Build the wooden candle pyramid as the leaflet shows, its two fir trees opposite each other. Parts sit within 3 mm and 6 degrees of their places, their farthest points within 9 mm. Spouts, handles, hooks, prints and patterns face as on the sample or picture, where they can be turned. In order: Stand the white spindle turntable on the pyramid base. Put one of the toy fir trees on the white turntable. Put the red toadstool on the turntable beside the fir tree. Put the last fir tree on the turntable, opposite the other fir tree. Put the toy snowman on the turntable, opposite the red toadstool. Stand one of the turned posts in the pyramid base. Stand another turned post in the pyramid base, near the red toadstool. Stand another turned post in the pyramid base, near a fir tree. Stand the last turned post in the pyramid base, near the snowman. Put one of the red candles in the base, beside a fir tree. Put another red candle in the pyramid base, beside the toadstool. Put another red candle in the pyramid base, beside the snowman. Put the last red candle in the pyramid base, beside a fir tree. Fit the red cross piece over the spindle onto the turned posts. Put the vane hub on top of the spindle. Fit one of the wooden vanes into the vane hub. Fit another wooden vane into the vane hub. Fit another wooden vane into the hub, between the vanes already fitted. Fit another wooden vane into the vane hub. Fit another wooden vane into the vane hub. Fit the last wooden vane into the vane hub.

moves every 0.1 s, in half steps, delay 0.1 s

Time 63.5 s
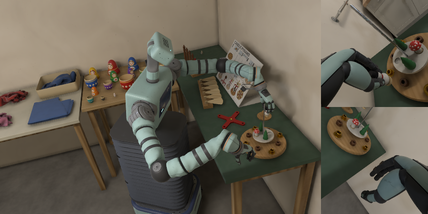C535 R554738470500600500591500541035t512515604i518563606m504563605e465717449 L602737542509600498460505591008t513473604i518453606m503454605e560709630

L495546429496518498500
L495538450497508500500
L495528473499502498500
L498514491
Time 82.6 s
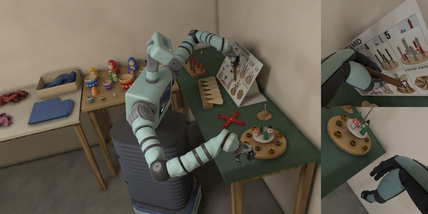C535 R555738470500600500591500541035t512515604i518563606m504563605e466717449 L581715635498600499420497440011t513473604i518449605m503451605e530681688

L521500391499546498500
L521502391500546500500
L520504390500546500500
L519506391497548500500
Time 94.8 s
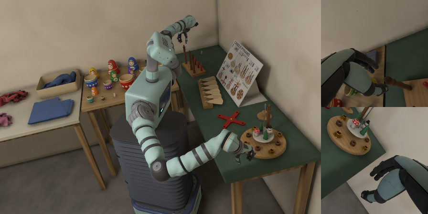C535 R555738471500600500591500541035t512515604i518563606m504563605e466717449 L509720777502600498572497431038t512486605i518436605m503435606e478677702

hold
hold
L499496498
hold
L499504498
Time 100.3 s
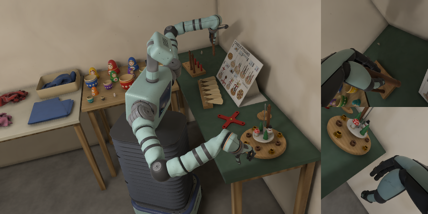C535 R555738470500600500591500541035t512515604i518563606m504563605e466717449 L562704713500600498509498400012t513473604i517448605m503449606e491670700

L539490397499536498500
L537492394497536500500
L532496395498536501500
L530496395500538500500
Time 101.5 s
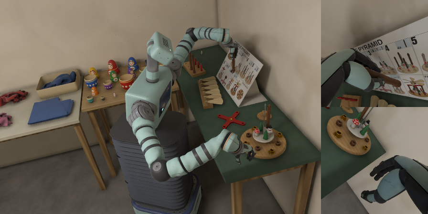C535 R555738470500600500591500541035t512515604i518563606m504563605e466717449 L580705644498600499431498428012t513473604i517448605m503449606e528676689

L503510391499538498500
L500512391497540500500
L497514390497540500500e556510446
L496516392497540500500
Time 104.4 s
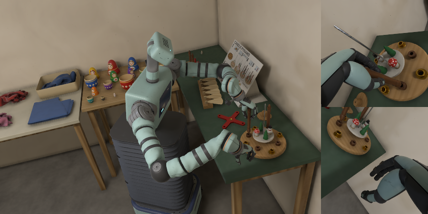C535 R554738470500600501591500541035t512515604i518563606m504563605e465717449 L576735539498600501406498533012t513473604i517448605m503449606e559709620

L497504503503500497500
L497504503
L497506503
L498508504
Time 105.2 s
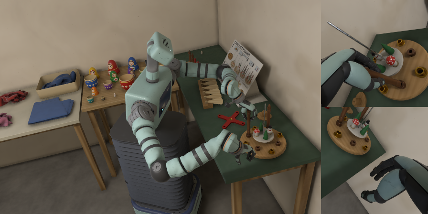C535 R554738470500600501591500541035t512515604i518563606m504563605e465717449 L576738540499600502406498533011t513473604i517448605m503449605e559710620

hold
hold
L498510501
L498520501
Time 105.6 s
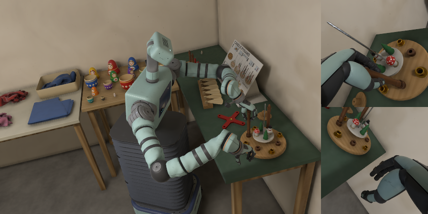C535 R554738470500600501591500541035t512515604i518563606m504563605e465717449 L576738539499600502406498533011t513473604i517449605m503450605e559711620

L500524503
L501526504500500500500
L501526504
L503524503
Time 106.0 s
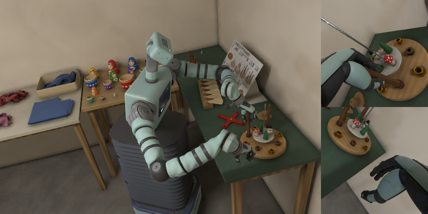C535 R554738470500600501591500541035t512515604i518563606m504563605e466717449 L576741539500600502406499534011t513473604i517449605m503450605e558713620

L501520502
L500520503
hold
hold
L501508504
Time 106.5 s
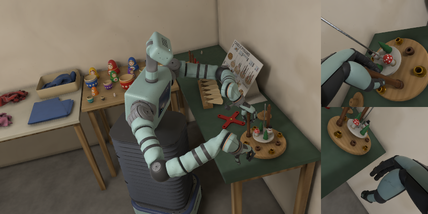C535 R554738470500600501591500541035t512515604i518563606m504563605e466717449 L576741539499600502406499534011t513474604i517450605m503450605e558713620

L501500504t501489497i500506498m500503499
L501498504t500496499i500502499m500501499
Lt500501500i500499500m500499500
L498500504t500501500
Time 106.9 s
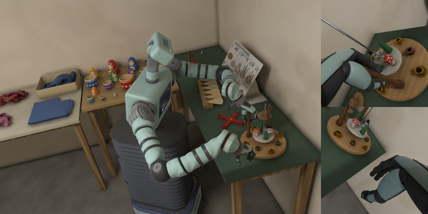C535 R555739470500600501591500541035t512515604i518563606m504563605e466717449 L577741539499600502406498534013t513475605i518449605m503450605e559712620

Lt500501500i500498500m500498500
Lt500502500i500498500m500497500
Lt500505500i500494500m500493500
Lt499509499i500491500m500490500
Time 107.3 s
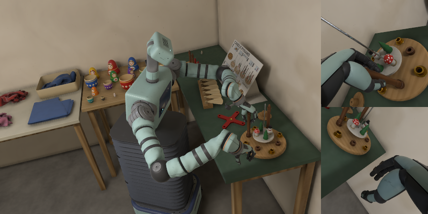C535 R554738470500600501591500541035t512515604i518563606m504563605e465717449 L577741540499600502406498534019t513478605i518446605m503446605e559712620

Lt499506499
Lt500503500
Lt500501500
hold
L500496503
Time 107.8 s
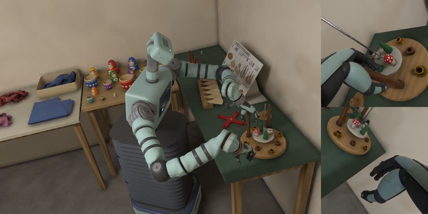C535 R554738470500600501591500541035t512515604i518563606m504563605e465717449 L577741540499600502406499534033t513483604i518438605m503438605e559712620

L500482503
L498464501e502488493
L497436503
L497414503
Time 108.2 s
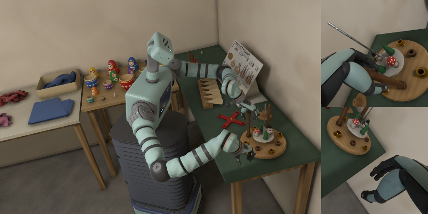C535 R554738470500600501591500541035t512515604i518563606m504563605e465717449 L577736539499600502406498534033t513484604i518438605m503438605e559710620

L498414504
L498430507
L502452522
L506472545
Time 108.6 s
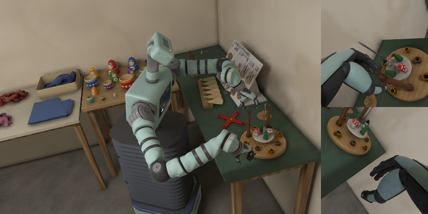C535 R554738470500600501591500541035t512515604i518563606m504563605e465717449 L577719541499600502406499533033t513484604i518438605m503438605e560698620

L512480574e506502563
L514484595e502508584
L513488606e497510596
L512494612500500500500e489512603
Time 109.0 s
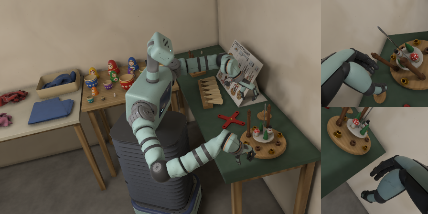C535 R554738470500600501591500541035t512515604i518563606m504563605e465717449 L580716560500600501406499534033t513484604i518438605m503438605e560698638

L511500613e482516603
L508502613500500500500
L507504611
L507502611500498500500
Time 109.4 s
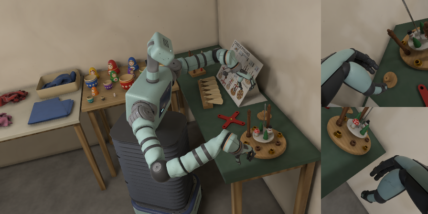C535 R554738470500600501591500541035t512515604i518563606m504563605e465717449 L582716584500600501406500534033t513484604i518438605m503438605e554700661

L506502604e452514586
L506504591500500500500e452514574
L508504569
L506502545
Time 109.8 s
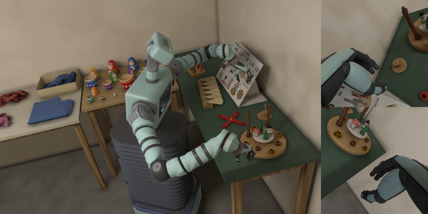C535 R554738470500600500591500541035t512515604i518563606m504563605e465717449 L584718603501600500406501534033t513484604i518438605m503438605e543702678

L502500522
hold
L498498501
hold
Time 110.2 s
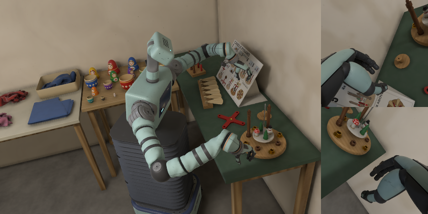C535 R554738470500600500591500541035t512515604i518563606m504563605e466717449 L584718606500600500406500533033t513484604i518438605m503438605e541701681

B500499500
B503493500
B508480500
B513467500
B518456501
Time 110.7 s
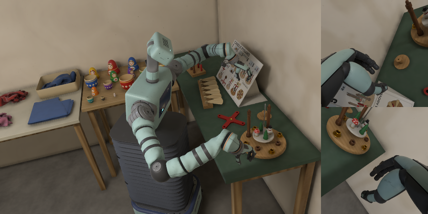C535 R555737466500600500591501541035t512515604i518563606m504563605e466717441 L584718602500600499406500533033t513484604i518438605m503438605e542702672

B521449501
B521446500
B520448500
B518454501
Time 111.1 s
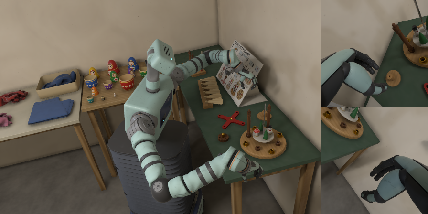C535 R556739440499600501591500541035t512515604i518563606m504563605e467717416 L585718575500600501406500533033t513484604i518438605m503438605e542701648

B515463500
B510475500
B505489500
B502504501
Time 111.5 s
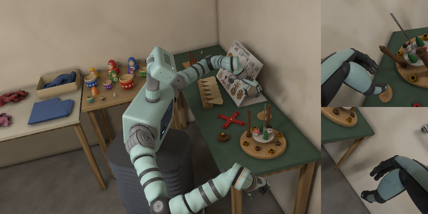C535 R556739424500600501591500541035t512515604i518563606m504563605e467717404 L586718560500600501406500533033t513484604i518438605m503438605e542701636

B504515503
B505517503
B503510502
hold
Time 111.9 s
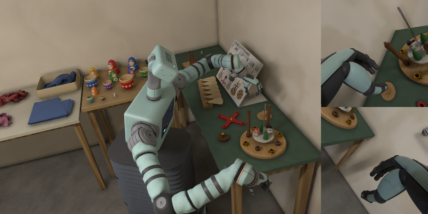C535 R561738432500600500591501542035t512515604i518563606m504563605e472717409 L589718568500600500405500532033t513484604i518438605m503438605e545702641

hold
hold
hold
hold
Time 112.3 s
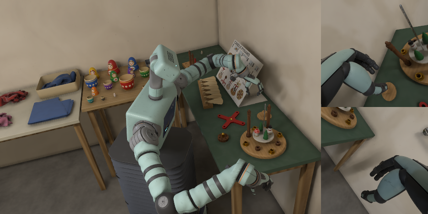C535 R560738430500600501591500542035t512515604i518563606m504563605e471717408 L588718566501600501405500532033t513484604i518438605m503438605e545701641

hold
hold
hold
hold
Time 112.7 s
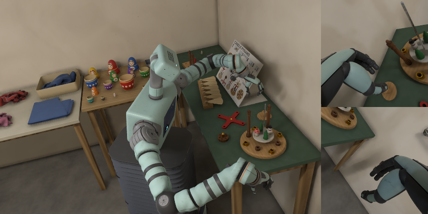C535 R561738431500600500591500542035t512515604i518563606m504563605e472717409 L589718567500600500405500532033t513484604i518438605m503438605e545701641

L493496516t500502500i500497500m501497500
L489496537
L483494564500498500500t500502500
L477492584498494501500m500499500e426470561
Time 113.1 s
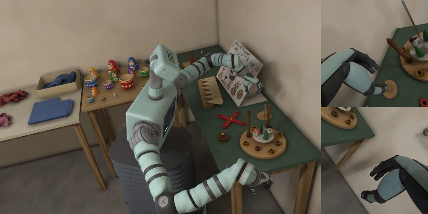C535 R560738430500600501591500542035t512515604i518563606m504563605e472717408 L587718572500600500405500532037t513485604i518436605m504436605e538699648

L470492592500490500500e416474562
L469492594501486502500e427506550
L468492596501484502500e443546534
L468494602501482502500e446568529
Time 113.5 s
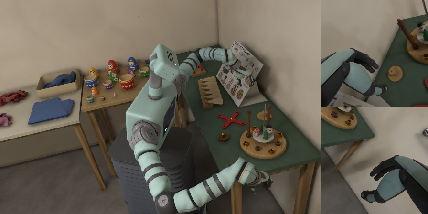C535 R560738431500600501591500542035t512515604i518563606m504563605e472717409 L582716589500600500403500526038t513486604i518435605m504435605e525697657

L465492605501480502500e445566525
L462494604501480502500
L461494603501482502500
L459492601504482502500
